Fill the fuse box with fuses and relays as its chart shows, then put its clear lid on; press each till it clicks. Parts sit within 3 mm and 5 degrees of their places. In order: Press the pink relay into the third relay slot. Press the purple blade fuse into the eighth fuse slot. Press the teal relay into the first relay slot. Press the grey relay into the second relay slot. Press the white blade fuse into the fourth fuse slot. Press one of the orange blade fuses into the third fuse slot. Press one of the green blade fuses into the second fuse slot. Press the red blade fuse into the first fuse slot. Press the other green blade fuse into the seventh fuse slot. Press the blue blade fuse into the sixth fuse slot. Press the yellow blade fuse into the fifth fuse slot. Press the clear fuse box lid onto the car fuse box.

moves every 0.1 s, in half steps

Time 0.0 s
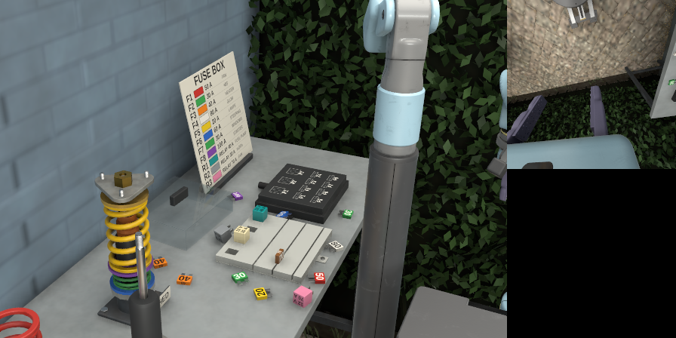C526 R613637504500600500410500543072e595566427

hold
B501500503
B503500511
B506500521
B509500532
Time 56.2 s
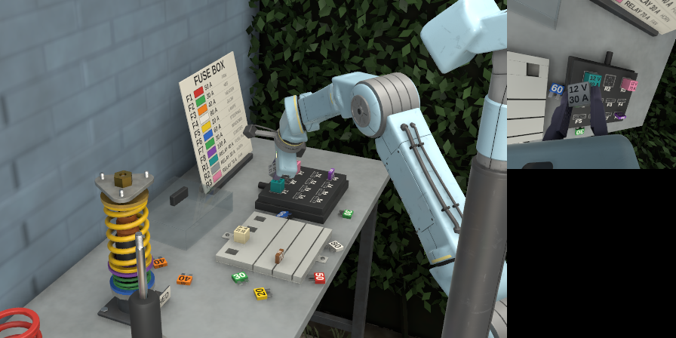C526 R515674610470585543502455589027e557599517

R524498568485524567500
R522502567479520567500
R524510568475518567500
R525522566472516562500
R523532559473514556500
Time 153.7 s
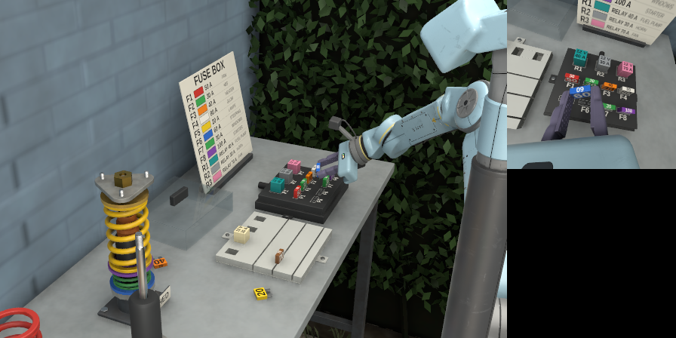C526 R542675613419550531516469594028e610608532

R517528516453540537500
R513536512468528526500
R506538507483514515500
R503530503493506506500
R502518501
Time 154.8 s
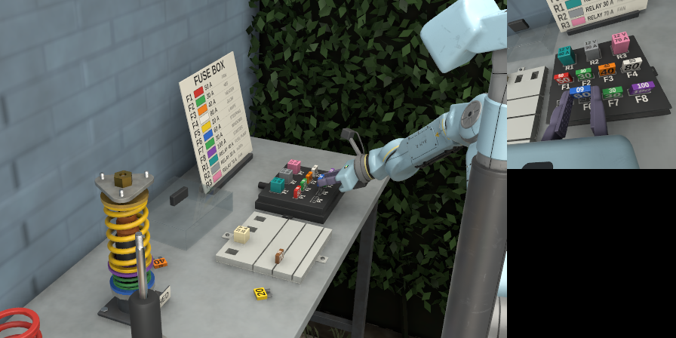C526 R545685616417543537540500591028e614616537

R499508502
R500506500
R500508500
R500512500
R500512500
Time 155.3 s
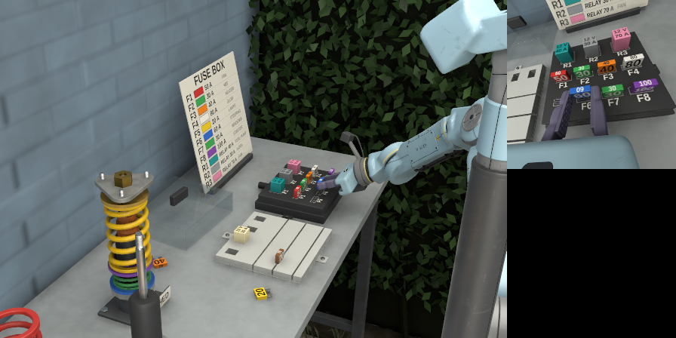C526 R545687616417543537540500591028e615618537

R500514500
R500518500
R499514502
R497514501
hold
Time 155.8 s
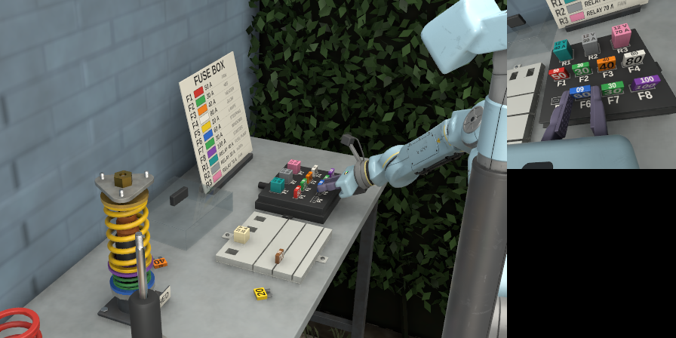C526 R545689616417542537540500591028e616619538

hold
R497516501
R497520501
R497524501
R497528501
R497532501
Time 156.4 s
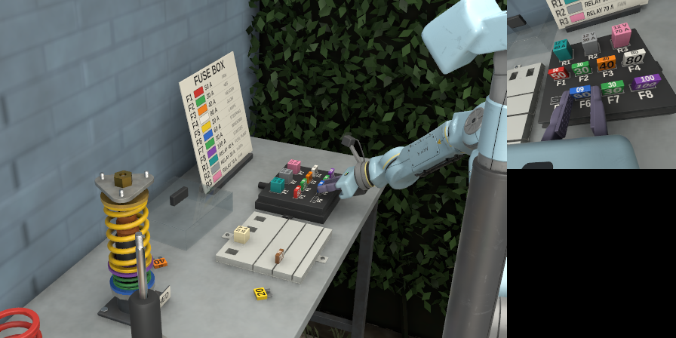C526 R545690616416541537540500591028e616621539

R497534501
hold
hold
R497514501
R497502501498500495510
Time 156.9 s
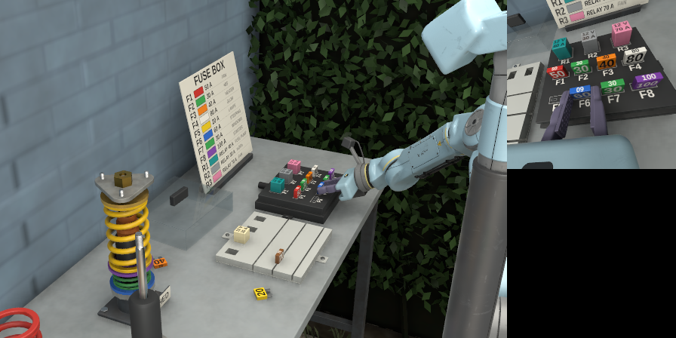C526 R545690616416541537540500592028e616621539

R497500501497500497507
R497500501499500497500
R498498499
hold
R500498500
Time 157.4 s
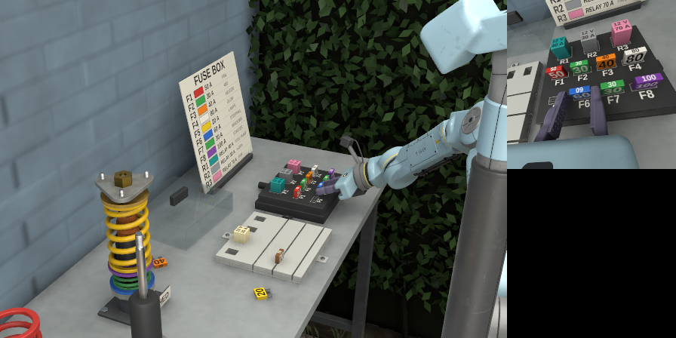C526 R545690617417543536540500591035e615620538

hold
hold
R502500501
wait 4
R505498498
R511496494
R515490489501500498500
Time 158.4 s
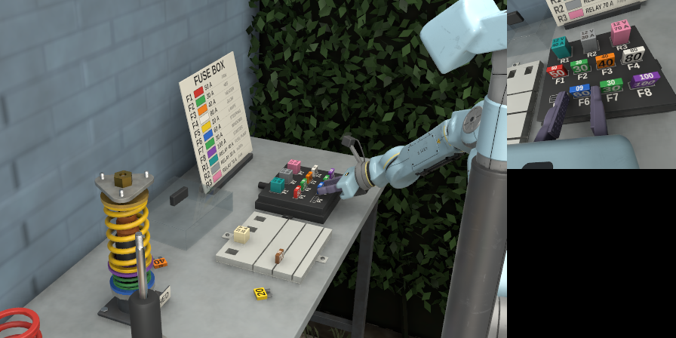C526 R546690616417543536540500592035e616619538

R515484480502500494503
R494480456504498480500
R470482436505498466500
R455488421506498453500
R455496415504498448500
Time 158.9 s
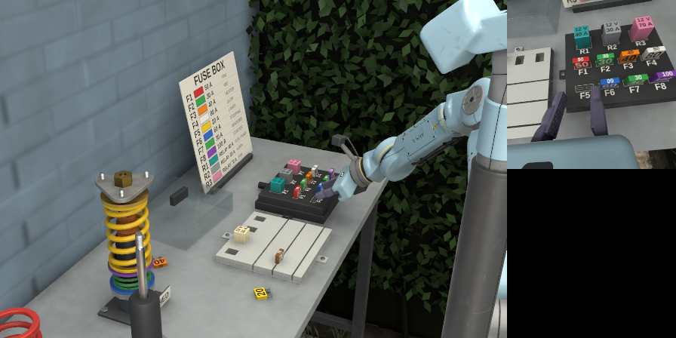C526 R543686603429560538538486592038e609603528

R457496415503496451500e409424441
R462500424503494456500e409440443
R468502435501494461500e404452445
R469500444500494468500e405462446
R475502451499496471500e412472451
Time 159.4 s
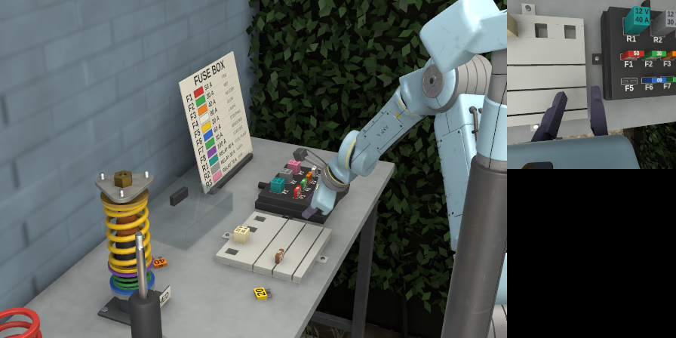C526 R533685583455581537525471593038e584587513

R476502453498496473500e415480450
R476502453498494473500e417484449
R478502454498494473500e420490448
R476502453498494473500e424494447
R476502453496494472500e430498450
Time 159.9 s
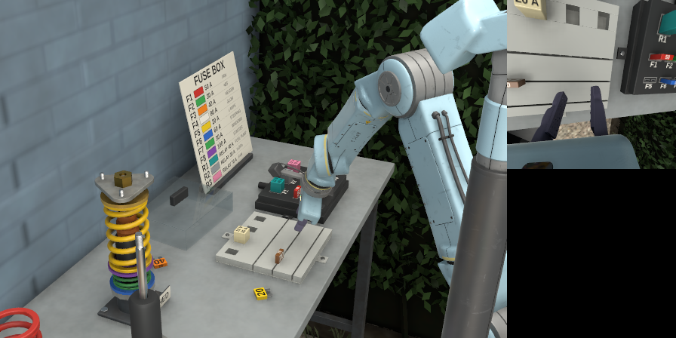C526 R527685570475591534512467594038e563583498

R474504448494494472500e432500449
R469506440494492467500e431504446
R466504434494492463500e437506448
R463506427491490459500
R458508413487488453500
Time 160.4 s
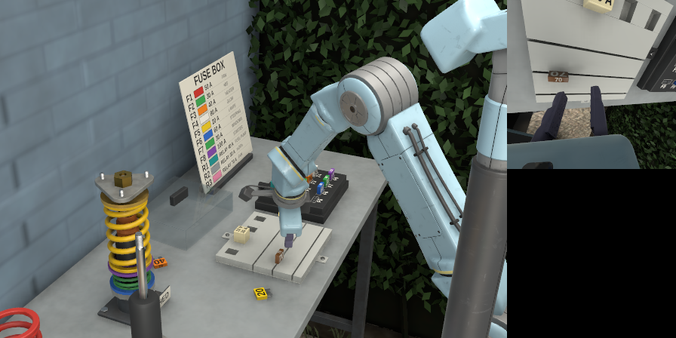C526 R519686553503596528494472596038e545584484

R454510408484486450500
R454512406481486451500
R458516413481490456500
R462518424483492463500
R472522443485492472500
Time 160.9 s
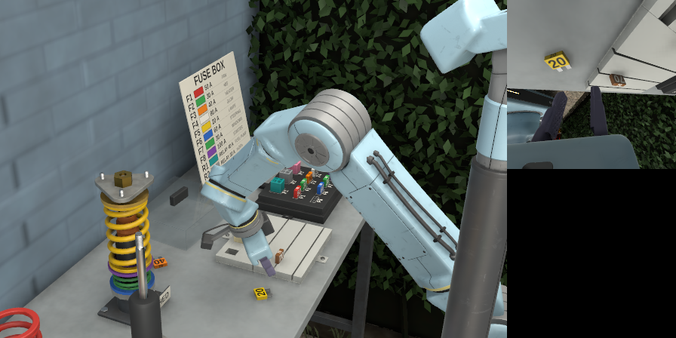C526 R507689529541590516476493597038e527593471

R482524465490494483500
R492522484493498491500
R496516494
R500510500
R500504500
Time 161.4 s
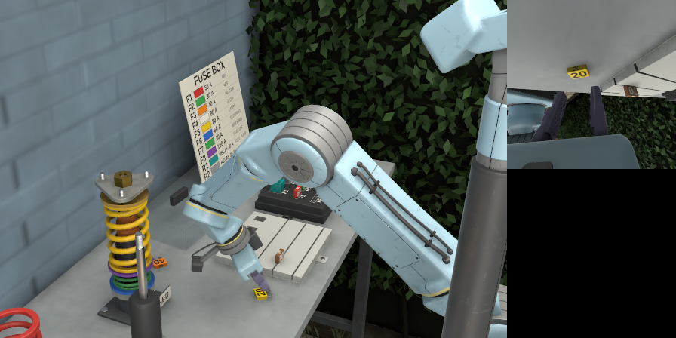C526 R505694524548587513473500596038e522598471

hold
hold
R500504500
R499512502
R497520503500502500500
R497526503
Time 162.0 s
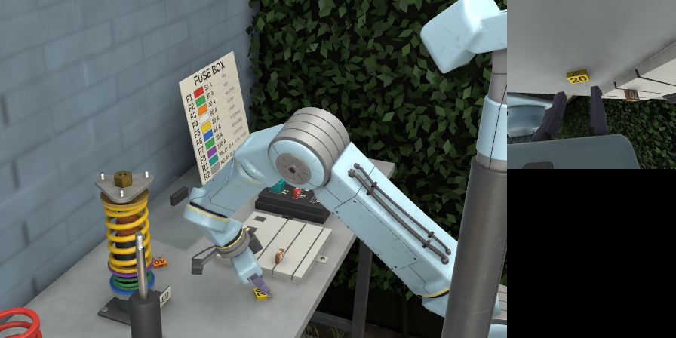C526 R504697524548587513474500597038e521600471

R497526501
R500522500
R500514500
R500510500
hold
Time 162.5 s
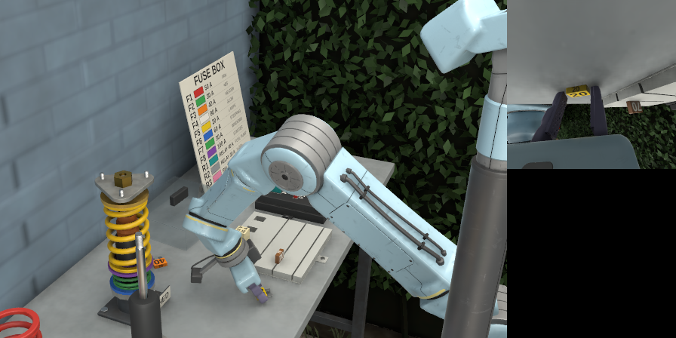C526 R504702524548587513474500597038e519603472

R501500498
R501500498500502500462
hold
hold
R500500500
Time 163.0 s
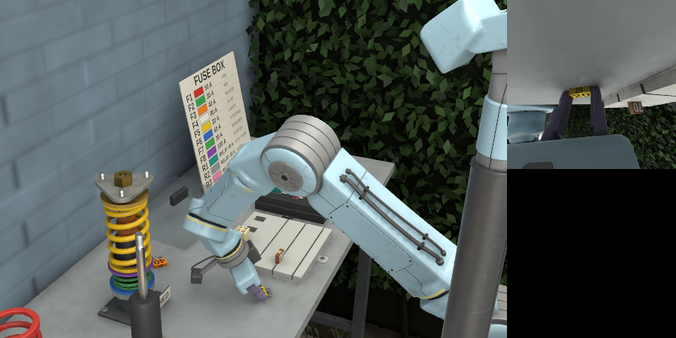C526 R504702524548587512475500597029e519603472

hold
hold
hold
hold
R500494500
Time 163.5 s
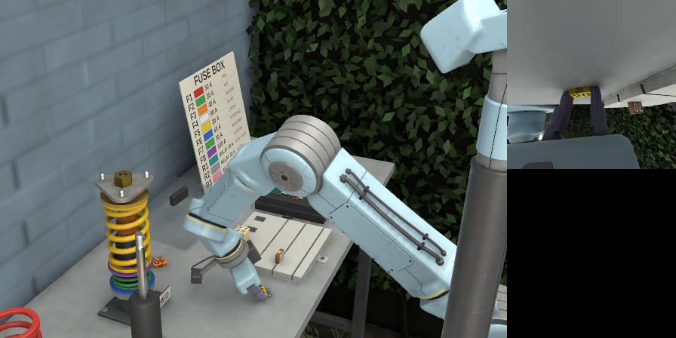C526 R504702524548587512475500597028e519603472

R500486500
R502472505500502506500
R507458516498508514500
R519450538491520527500
R528452559482528538500
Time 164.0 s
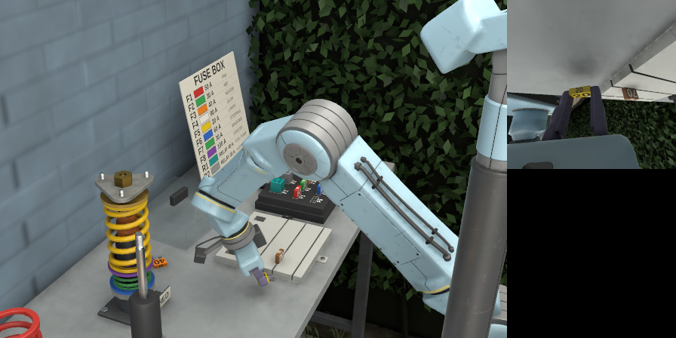C526 R506693528539592506482501598028e526596476

R534458575479532546500
R536466580480532550500
R538472582482530553500
R538476587489528554500
R540480592494526556500
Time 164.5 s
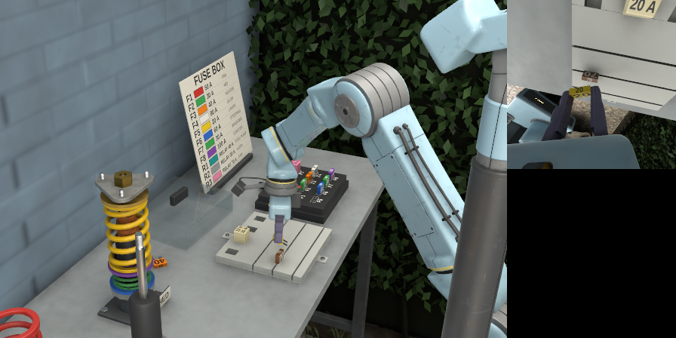C526 R516684550492598484507516598028e549589497

R540482592499524556500
R543484595506524554500
R542486599510524554500
R543490600516524552500
R546492603523524548500
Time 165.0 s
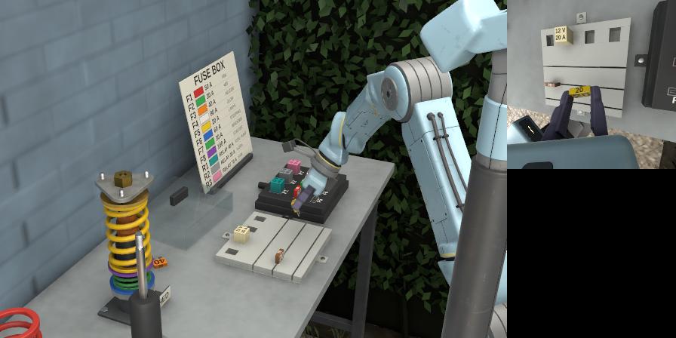C526 R527680577442582497520518596028e571591514

R547494601529524544500
R547500601531526541500
R546506594529524534500
R539512579527520524500
R526522552517514516500
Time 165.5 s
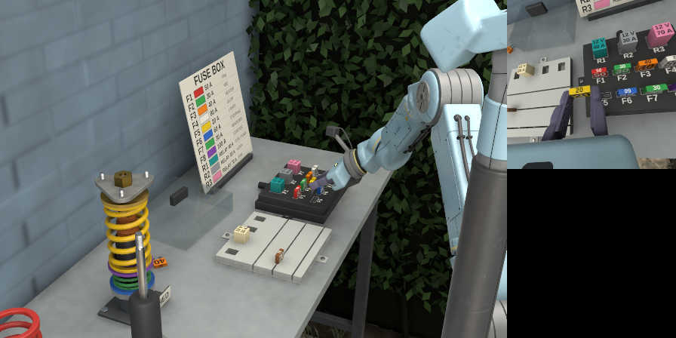C526 R539680603421554530537502593028e589599526

R512530529508508507500
R502526512503504503500
R499516502
R501510498
hold
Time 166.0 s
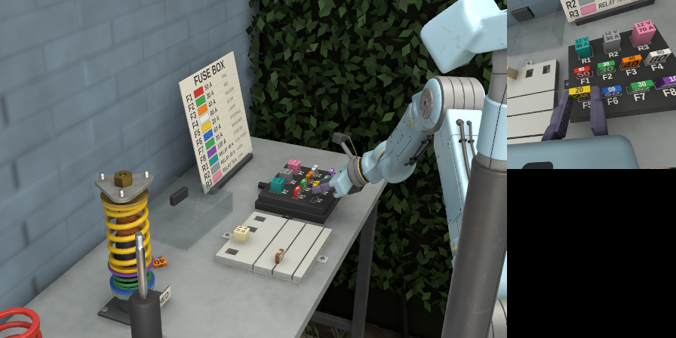C526 R541685607421549535541500591028e591604530

hold
hold
R497504501
R497508501500498500500
R497510501
R500508500
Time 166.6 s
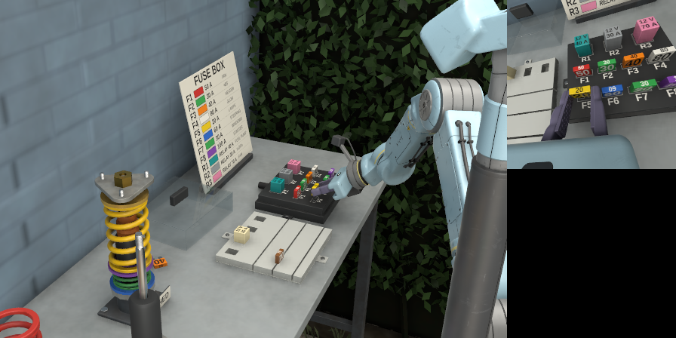C526 R540687607420550535540500592028e591605531

R500508500
R500510500
R500512500
R498514499
R500516500
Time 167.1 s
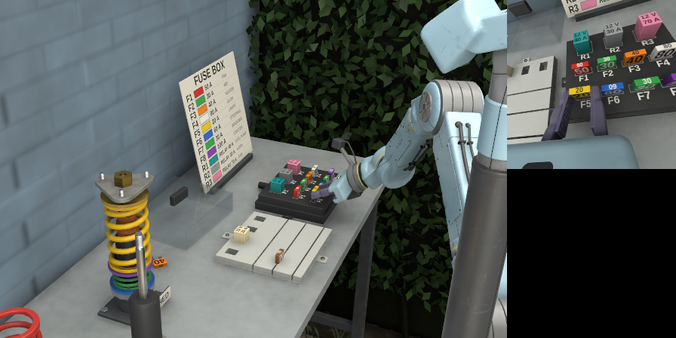C526 R541688607420549535540500592028e591606532

R500516500
R500514500
hold
hold
R498516499
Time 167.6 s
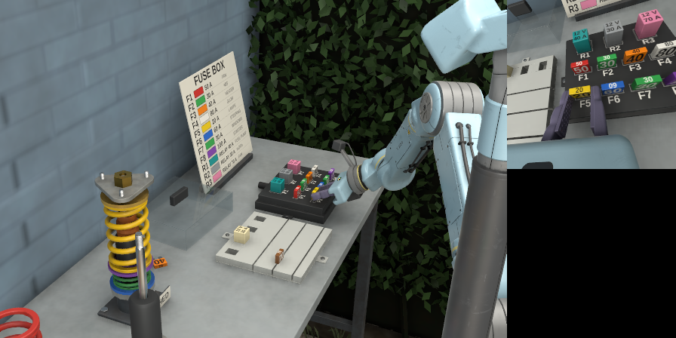C526 R541689607420548535540500592028e592607533

R498522499e504510506
R500526500
R499528502
R497532501
R498536499
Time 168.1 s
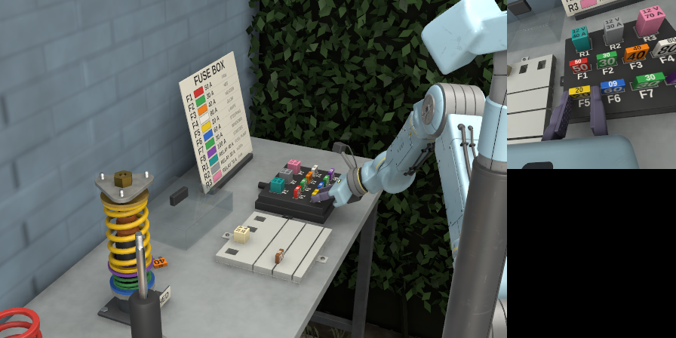C526 R541691607419547535540501592028e593608534

hold
hold
R499516502
R499504502498500495510
R497500501498500495507
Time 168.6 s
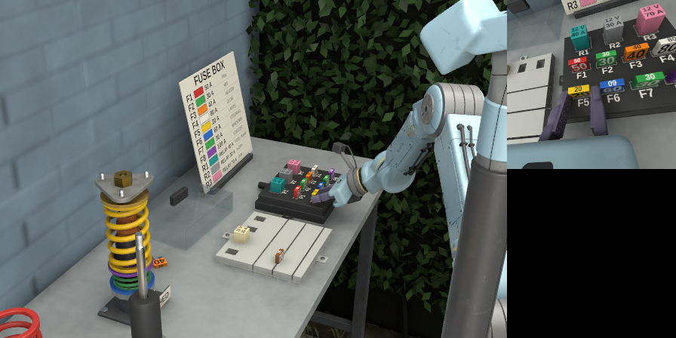C526 R541691607420549534540501592035e593608533

hold
hold
R501498498
hold
R502500501
hold
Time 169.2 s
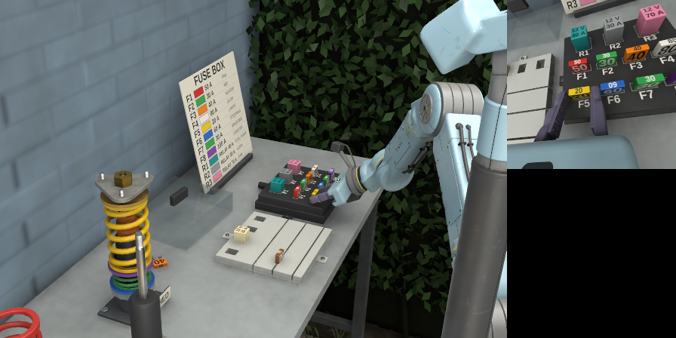C526 R540691607420550534540500592035e592607533

hold
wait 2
R505498498
R510496496
R516488492
R513480490500500500537
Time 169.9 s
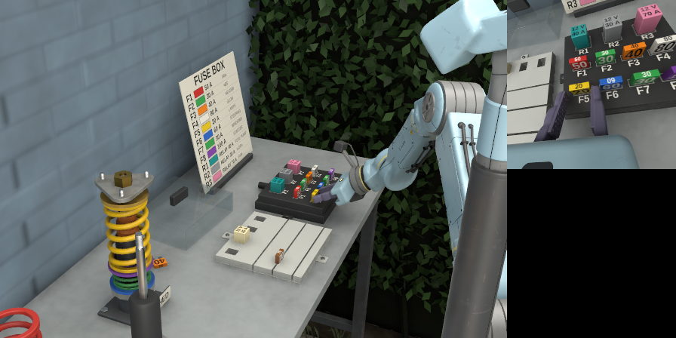C526 R543689606420550534540500592035e593606532

R482470491498502495500
R447466493495502491500
R414466493494502489500
R401472494493504486500
R391480492493504484500
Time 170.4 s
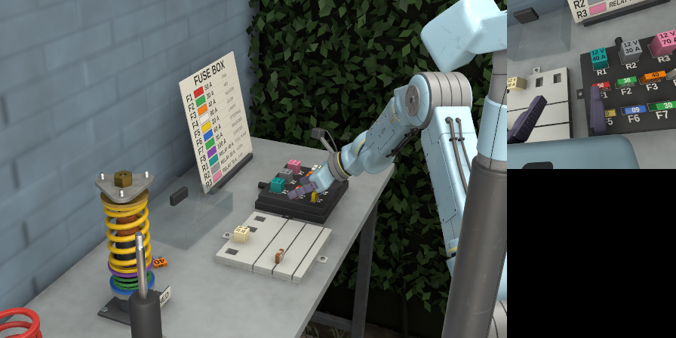C526 R527681604426558533542501591072e581600526

R389484491493504484500
R387486491492504484500
R386488492492504484500
R386492492492504484500
R389496491493504486500
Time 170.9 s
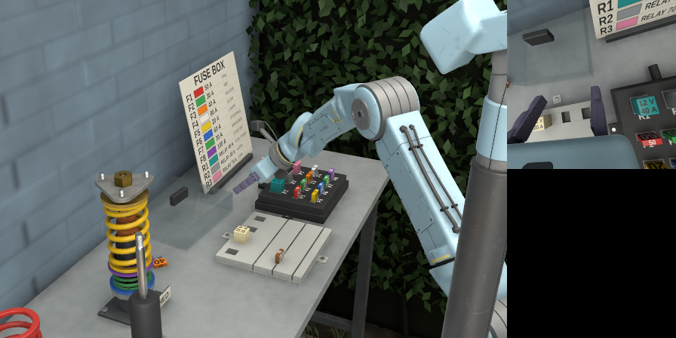C526 R496677601437571531545501589072e556602519

R387496491493506486500
R393498493493506484500
R405500494493504486500
R420504495494504489500
R443506496497502492500
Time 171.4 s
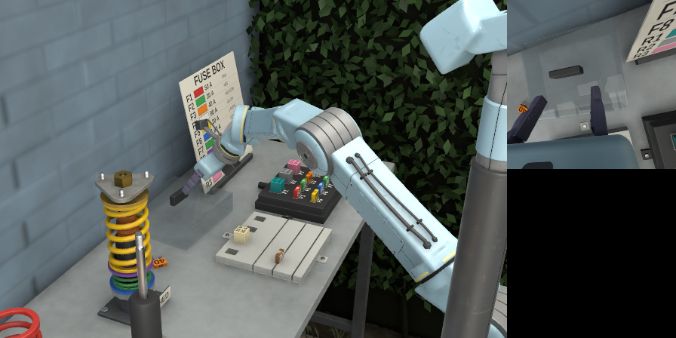C526 R469677598448581528548500588072e533617514

R461510495498502495500
R483510499
R496510500
R500506500
hold
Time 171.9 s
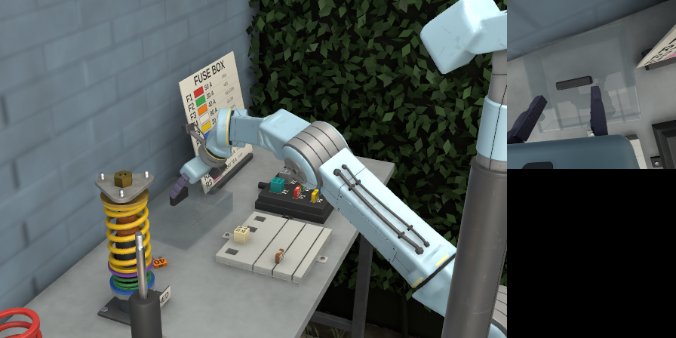C526 R464679598450582528549500587072e529622514

hold
hold
R497504503
R493510506500498500500
R487518510
R484522513
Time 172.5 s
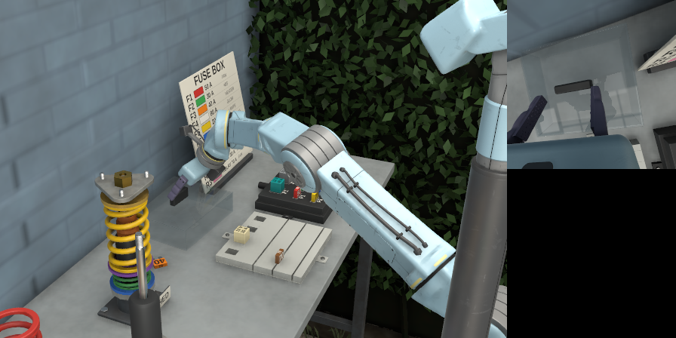C526 R462681599450582528548500588072e528625516

R487526510
R493522508
R494516504
R497512503
R497504501
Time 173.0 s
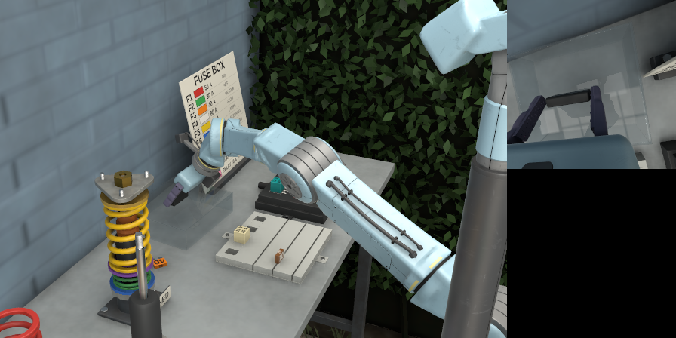C526 R459687600450582528548500588072e527631518

hold
hold
R500500500500500500460
R500500500500500500460
R500500500500500500460
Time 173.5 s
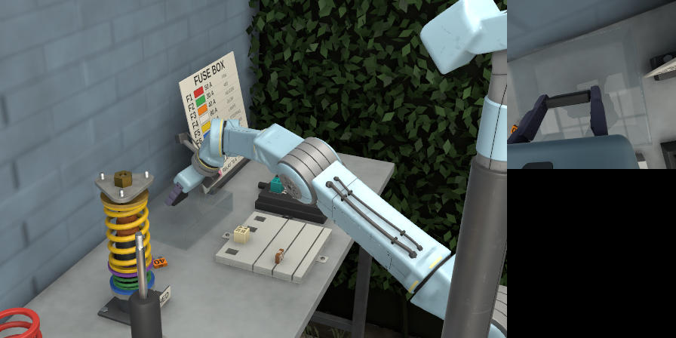C526 R459687600450582528548500588060e527632518

R500500500500500500460
R500500500500500500490
R500500500500500500490
R500500500500500500490
hold
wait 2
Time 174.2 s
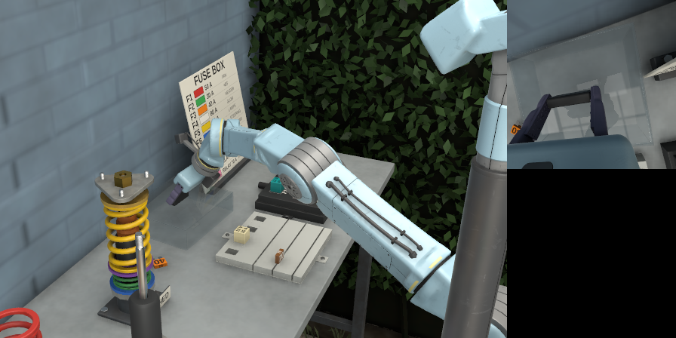C526 R459687600450582528548500588059e527632518

hold
R500494500
R502486501
R505468498499498502500
R513452495497496501500
R526430494488492504500
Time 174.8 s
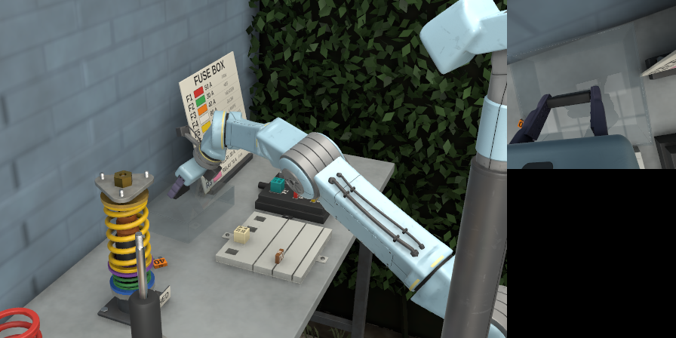C526 R461681600449582526547501588059e528628518

R538416492476484505500
R559424492469476507500
R573442491464472509500
R588456486461474510500
R602466483464474509500
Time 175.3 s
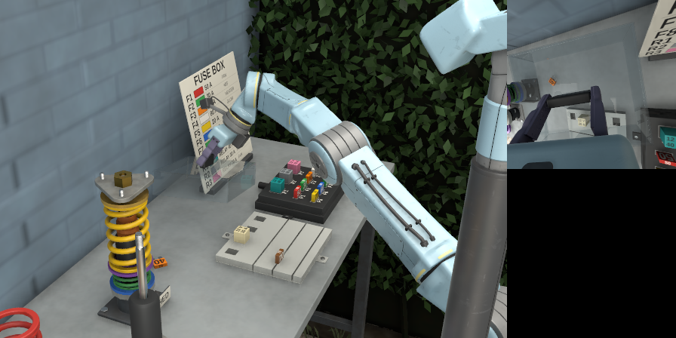C526 R478663597443581491527529592059e544627529

R609470486468476509500
R614476497474480506500
R612484511485488505500
R612488527
R609492545507502499500
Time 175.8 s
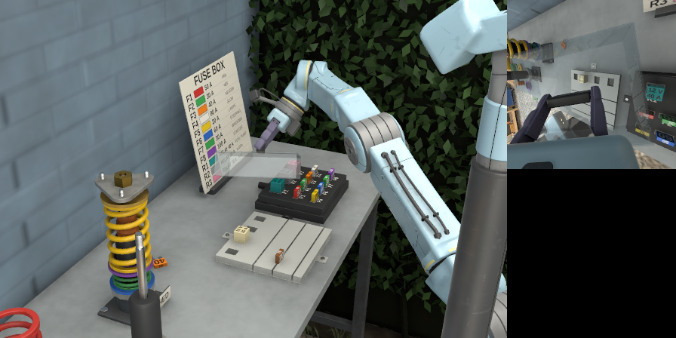C526 R508657599442575469512546588059e561626537

R600500562519510497500
R586506576528518494500
R577508586533522492500
R563516593538524492500
R550528594540526493500
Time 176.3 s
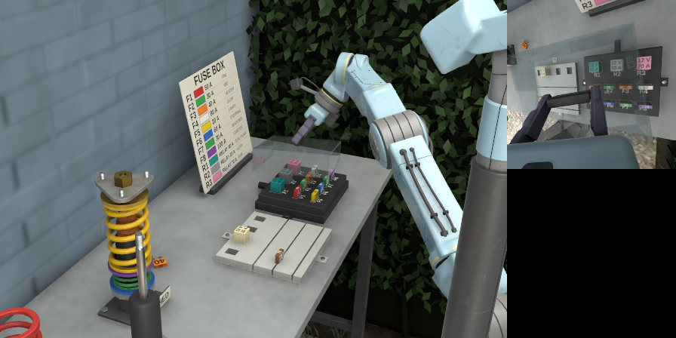C526 R530659621443582499528520594059e572626541

R533542567533522494500
R521554534526516495500e496458479
R508552512517510496500
R502542501
R499530497
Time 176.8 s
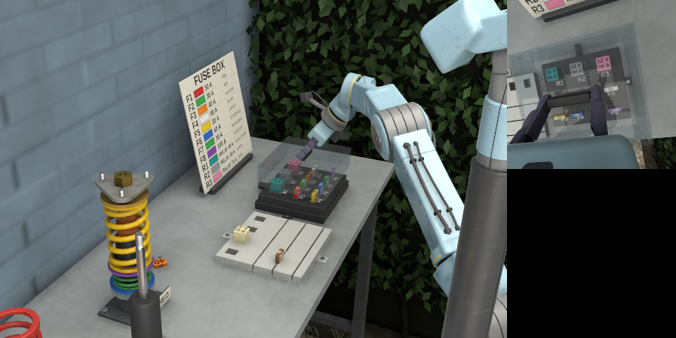C526 R536672631448582524541500591059e571621538

R499518497
hold
hold
hold
R498502499
